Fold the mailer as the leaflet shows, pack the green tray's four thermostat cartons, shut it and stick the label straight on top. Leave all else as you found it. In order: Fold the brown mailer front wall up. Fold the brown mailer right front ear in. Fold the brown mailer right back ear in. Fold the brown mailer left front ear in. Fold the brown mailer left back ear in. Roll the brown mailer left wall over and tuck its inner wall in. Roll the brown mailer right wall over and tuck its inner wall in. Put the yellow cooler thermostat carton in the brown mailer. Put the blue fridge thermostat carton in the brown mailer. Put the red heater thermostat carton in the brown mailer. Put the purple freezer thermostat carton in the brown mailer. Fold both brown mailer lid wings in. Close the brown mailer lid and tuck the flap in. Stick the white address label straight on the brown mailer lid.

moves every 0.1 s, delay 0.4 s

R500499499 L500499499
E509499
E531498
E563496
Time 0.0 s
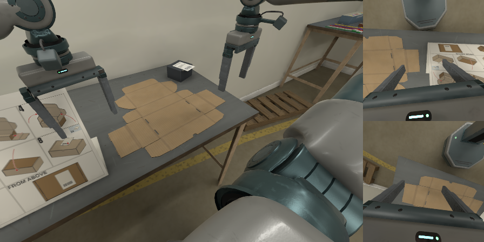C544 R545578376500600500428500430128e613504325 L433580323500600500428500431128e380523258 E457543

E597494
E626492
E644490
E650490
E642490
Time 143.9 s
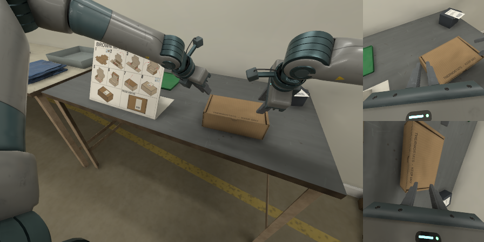C540 R572582365515580559523439576039e630529280 L523582392550572549571499429018e413503336 E520539

R578494534519491498500 L510495500495531523500
R582492534520490497500 L511495500495532523500
R583491533520490497500e521528465 L512497500495532523500
R583491532520491497500e516525471 L511498500495532523500
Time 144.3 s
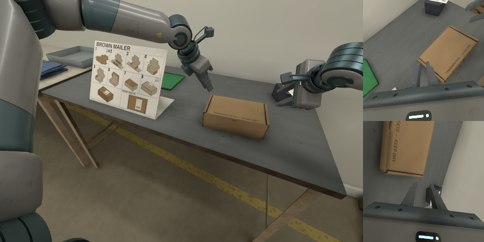C540 R593580375510569572516427567039e643536267 L526580394545583532549508413018e417507339 E520539

R571493530516493498500e508517486 L511500500495532524500
R554498528e501511500 L511501498496532524500
R532500522 L510502497496529521500
R514501514 L506503497497523517500
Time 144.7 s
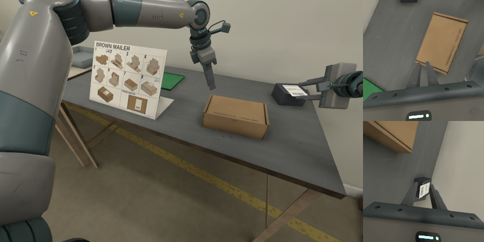C540 R618578386503552585507415552039e652547253 L529579395530595514513510401018e431511344 E520539

R504499506501500500500 L502502497498515511500
hold
L499500498500503503500
hold
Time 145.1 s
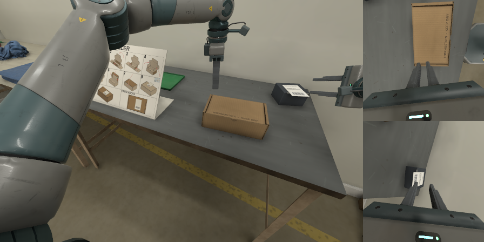C540 R635578395499543591504410543039e654550250 L533579394508600501477503403018e453514346 E520539

hold
L499499500
hold
hold
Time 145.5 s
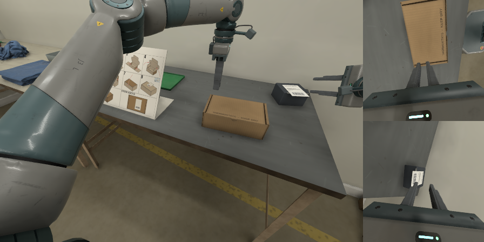C540 R636578396499542591504409542039e654551251 L533579394500600500468500405018e462515345 E520539

hold
hold
R498499500 L498499500
R497499500
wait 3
R498502500
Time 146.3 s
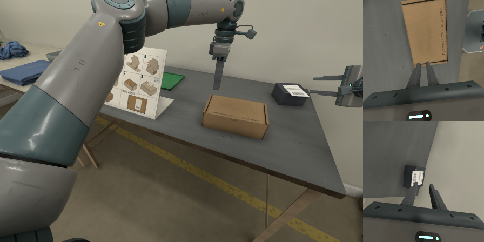C540 R636578396499542591504409542039e654551251 L533579394500600500468500405018e463515345 E520539

R499520502
R499538506500499500500
R499543513
R499535520 L499500500
R498522524
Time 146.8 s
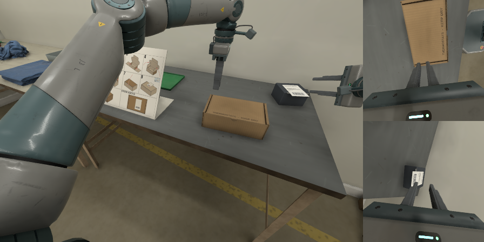C540 R635578396499542591504409542039e654551251 L533579394500600500468500405018e463515345 E520539

R498513523
R498506517e489500522
R499502510
hold
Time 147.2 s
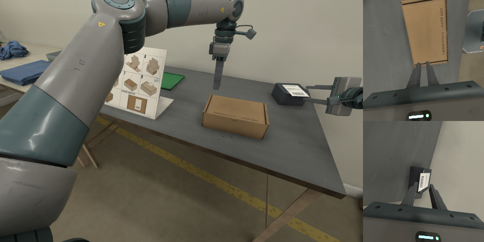C540 R635590400498542591504409542039e652557255 L533580394500600500468500405018e463515345 E520539

hold
hold
R498498500500500499461
hold
